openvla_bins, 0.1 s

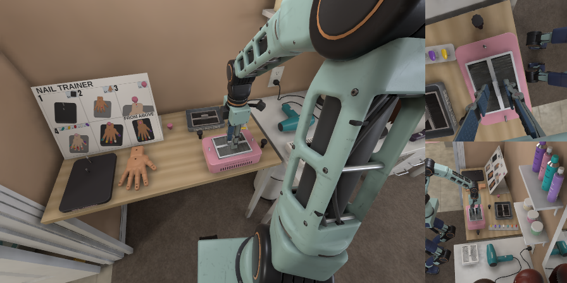R 78 -6 673, 0 67 74, 27 72 -64, 36. Base. Camera 598, 0 -66 -75

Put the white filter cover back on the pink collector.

128 124 123 128 128 128 66 128 128 128
